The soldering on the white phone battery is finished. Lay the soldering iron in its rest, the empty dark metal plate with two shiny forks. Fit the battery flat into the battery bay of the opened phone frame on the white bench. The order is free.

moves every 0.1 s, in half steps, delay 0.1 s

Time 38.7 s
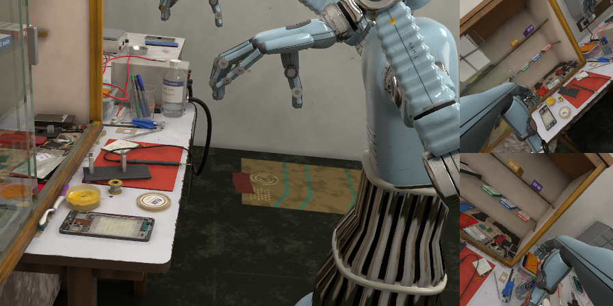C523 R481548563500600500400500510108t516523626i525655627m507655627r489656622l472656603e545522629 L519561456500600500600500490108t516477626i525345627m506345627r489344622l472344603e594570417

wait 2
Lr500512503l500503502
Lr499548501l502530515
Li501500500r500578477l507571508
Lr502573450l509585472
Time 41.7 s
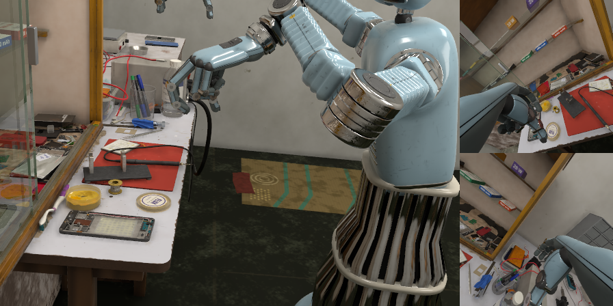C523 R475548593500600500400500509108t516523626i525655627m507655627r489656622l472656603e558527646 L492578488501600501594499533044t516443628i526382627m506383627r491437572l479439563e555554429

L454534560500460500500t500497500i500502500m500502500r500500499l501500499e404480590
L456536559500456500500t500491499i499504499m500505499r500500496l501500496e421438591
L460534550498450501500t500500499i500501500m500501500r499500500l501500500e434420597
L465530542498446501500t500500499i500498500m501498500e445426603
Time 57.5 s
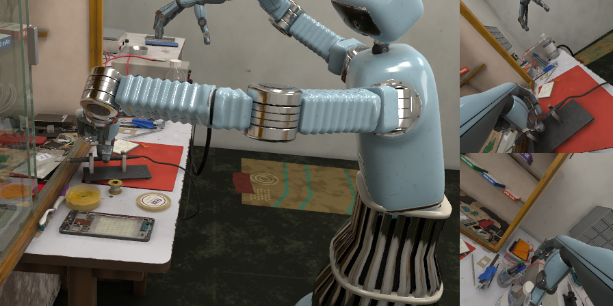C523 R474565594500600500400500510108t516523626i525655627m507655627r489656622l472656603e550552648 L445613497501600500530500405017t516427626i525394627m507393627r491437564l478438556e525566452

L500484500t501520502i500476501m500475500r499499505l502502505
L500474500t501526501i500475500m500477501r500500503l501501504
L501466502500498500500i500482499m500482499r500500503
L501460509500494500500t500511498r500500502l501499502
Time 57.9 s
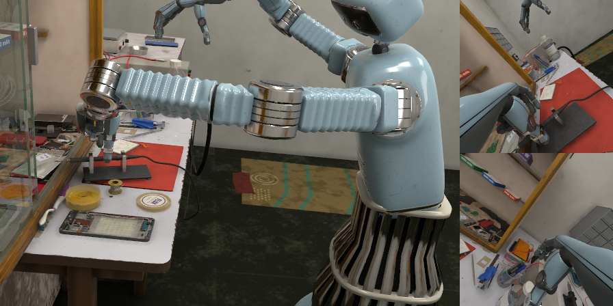C523 R474565594500600500400500510108t516523626i525655627m507655627r489656622l472656603e550552648 L445608497500600500531500405073t516455630i525365628m507366628r491437569l479440562e526564452

L501456518501488502500t500505498r500500502
L502464534503476501500m500499500
L504480549503464501500
L505498560504458502500e534466471
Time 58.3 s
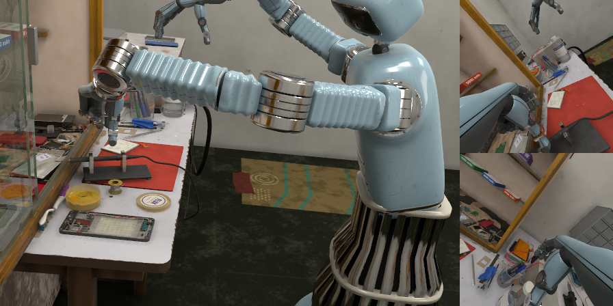C523 R474565594500600500400500510108t516523626i525655627m507655627r489656622l472656603e550552648 L445601504500600501547500412081t516460628i525362627m507362627r491437571l480439563e530559448

L506512564505454504500
L506522564505454504500
L506526564505458504500
L506526557505464504500e495444531
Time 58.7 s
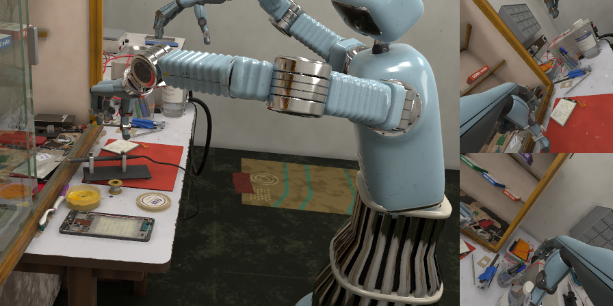C523 R474565594500600500400500510108t516523626i525655627m507655627r489656622l472656603e550552648 L446605518497600503574504433081t516460628i525362627m507362627r491437571l480439563e534551447

L505526548504470502500e488452538
L507528543502472503500e482482532
L505532539502474503500e477514520
L503530536502474503500e474530515
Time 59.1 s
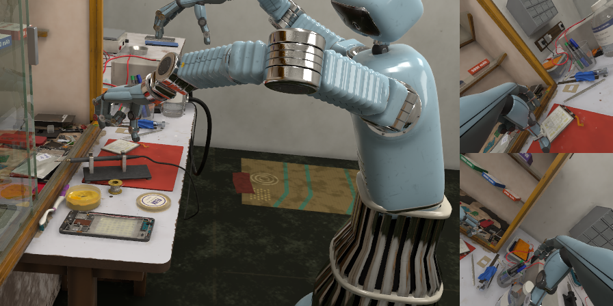C523 R474565594500600500400500510108t516523626i525655627m507655627r489656622l472656603e550552648 L447612528494600504586507450081t516460628i525362627m507362627r491437571l480439563e530546453

L500522528502480503500
L501514521501486502500
L501508509
L500502504
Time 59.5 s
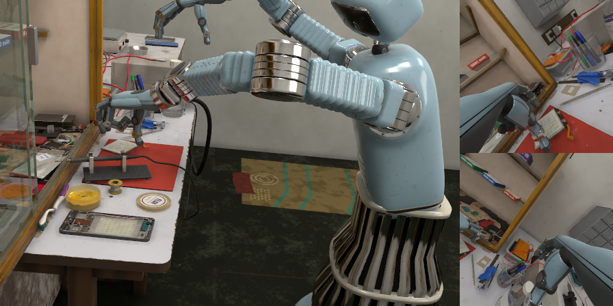C523 R474565594500600500400500510108t516523626i525655627m507655627r489656622l472656603e550552648 L447616533493600504591508460081t516460628i525362627m507362627r491437571l480439563e526550456

L500500500
hold
Lt500499500i500503500m500502500
L502508499t500496500i500505500m500505500
L502518499501498502500i500506500m500505500
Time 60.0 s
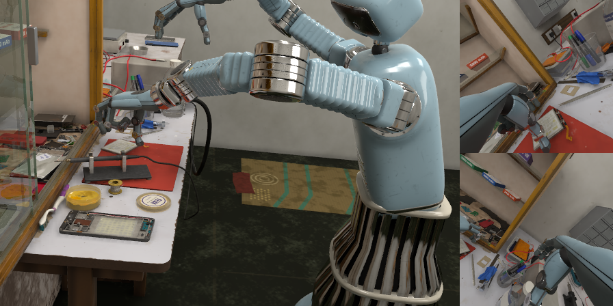C523 R474565594500600500400500510108t516523626i525655627m507655627r489656622l472656603e550552648 L447616533493600504591508460079t516459628i525363627m507363627r491437571l480439563e526550456

L502524499t500496500i500506500m500505500
L500522500t500496500i500506500m500505500
L500518500t500496500i500505500m500505500
L500512500t500495500i500505500m500505500
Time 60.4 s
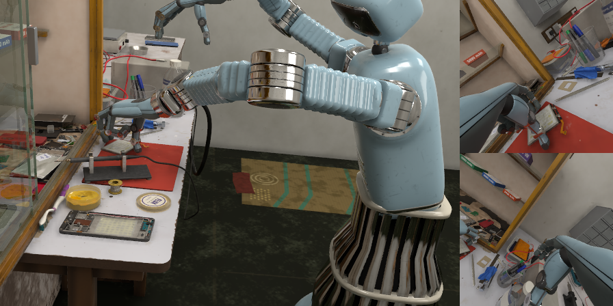C523 R474565594500600500400500510108t516523626i525655627m507655627r489656622l472656603e550552648 L447621533492600504592509461066t516454628i525372627m507371627r491437571l480439563e525554456

L502510499t500495500i500505500m500505500
L499510498t500495500i500505500m500505500
Lt500495500i500505500m501500500
Lt500495500i500505500m500499500
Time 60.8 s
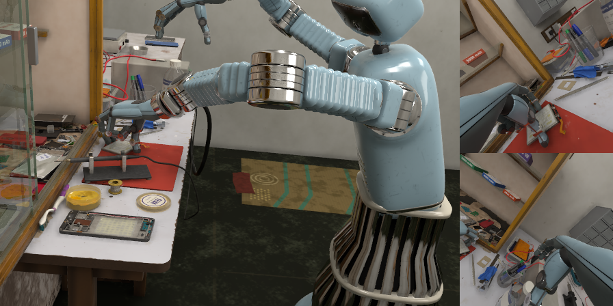C523 R475565594500600500400500510108t516523626i525655627m507655627r489656622l472656603e550552648 L447621532493600504592509461056t516450628i525378627m507376627r491437571l480439563e525554456

Lt500495500i500505500
Lt500498500i500500501
Li500501500m500502500l500500499
Lt500496500i500503500m500503500r499500497l500500497
Lt500494500i500504500m500504500r500501496l501500496
Lr500500496
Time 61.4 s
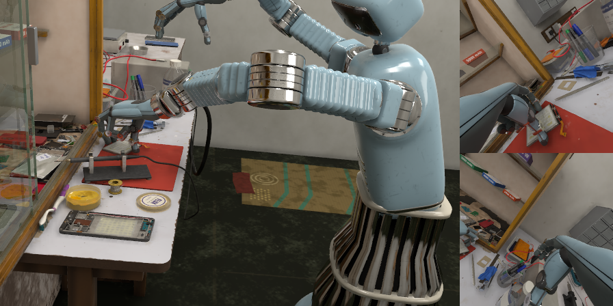C523 R475565594500600500400500510108t516523626i525655627m507655627r489656622l472656603e550552648 L447621532492600504592509461053t516448628i526380627m507376627r490437570l479439561e525554456

Lt500494500i500505500m500503500r500500496l501500496
Lr500500496
Lt500494500r499500496l501500497
Lr499500496l500500497
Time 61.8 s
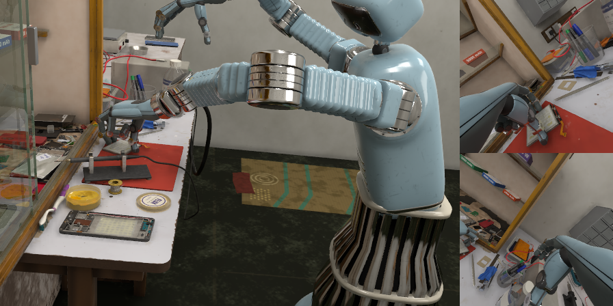C523 R475565594500600500400500510108t516523626i525655627m507655627r489656622l472656603e550552648 L447621532492600504592509461052t516448628i526380627m507378627r491438565l479439556e525554456

hold
Lr500500496l500500497
hold
L500506500i499505500r500499498l500499497
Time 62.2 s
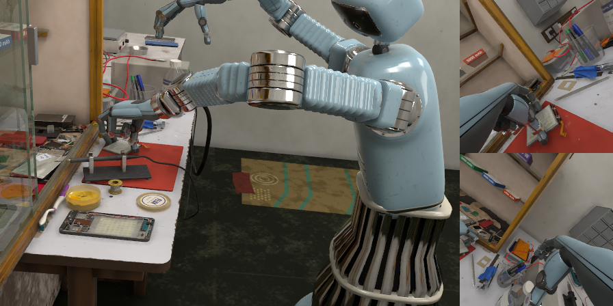C523 R475565594500600500400500510108t516523626i525655627m507655627r489656622l472656603e550552648 L447621532492600504592509461052t516448628i526380627m507378627r491438561l479439553e525554456

L500500500
L499494498r499498499
L501490497
L501482495500496500500
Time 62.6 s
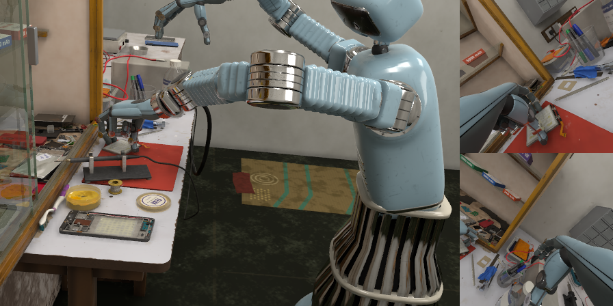C523 R474565594500600500400500510108t516523626i525655627m507655627r489656622l472656603e550552648 L447621532492600504592509461052t516447628i526380628m507377628r490437558l478438551e526554456

L503474489500492500500
L505466481500488500500e512478493
L506462471500482500500e514474489
L508456463500476500500e518478487
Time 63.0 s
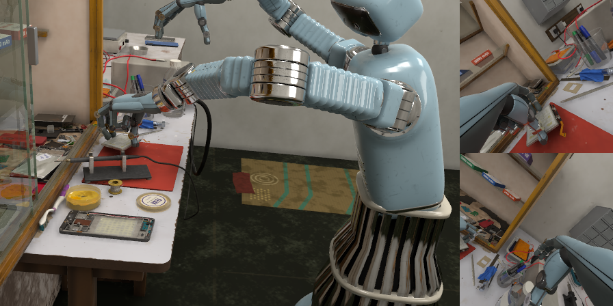C523 R474565594500600500400500510108t516523626i525655627m507655627r489656622l472656603e550552648 L447614529492600504594509468052t516447628i526379628m507377628r490436558l478438551e528549454

L509456453501470497500e520478486
L509458448502466499500e519476489
L511466444500464500500
L511478444499462498500
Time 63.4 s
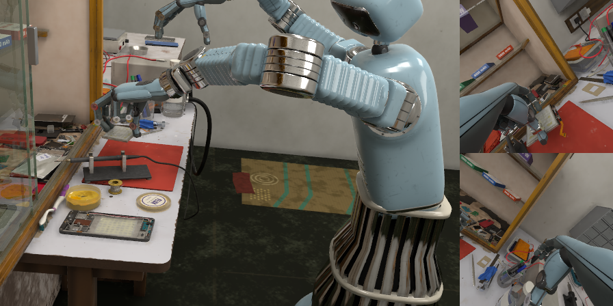C523 R474565594500600500400500510108t516523626i525655627m507655627r489656622l472656603e550552648 L449606518492600503599509491052t516447628i526379628m507377628r490436558l478438551e532545451

L510490443499462498500
L510496443499464498500
L510498443499462498500
L510500443499462498500
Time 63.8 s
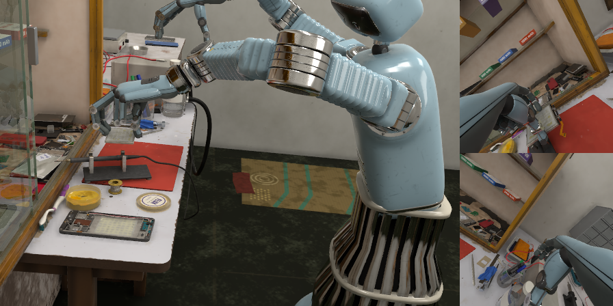C523 R474565594500600500400500510108t516523626i525655627m507655627r489656622l472656603e550552648 L452603506492600501598508519052t516447628i526379628m507377628r490436558l478438551e534544450

L509500445499462498500e499492505
L510500443502462499500
L510500443500462500500
L510504443499462498500t502495500r500499499
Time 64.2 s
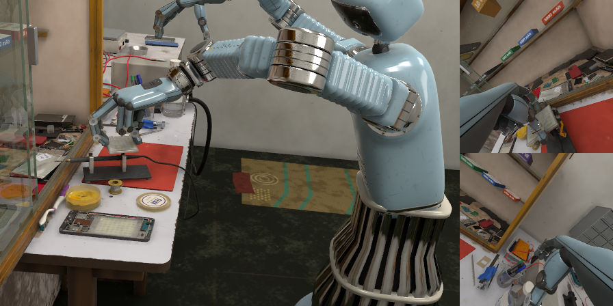C523 R474565594500600500400500510108t516523626i525655627m507655627r489656622l472656603e550552648 L454603493493600500588507546052t516447628i526379628m507377628r490436558l478438551e534544450

L511502444499462498500
L510500443500464500500
L510500443502464499500e498500504
L510504443502462499500e495498508
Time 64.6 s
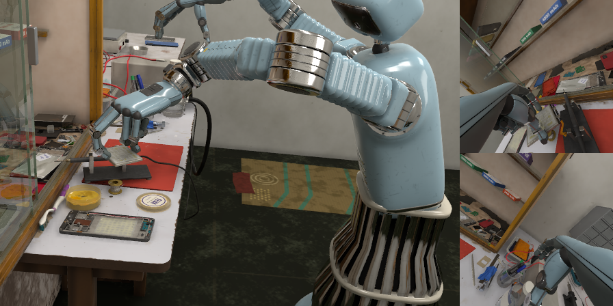C523 R474565594500600500400500510108t516523626i525655627m507655627r489656622l472656603e550552648 L456604480494600498572506569052t517447628i526379628m507377628r490436557l478438551e533544450

L509506445500462500500
L511508444500462500500
L510512443499462498500
L510514443499464498500
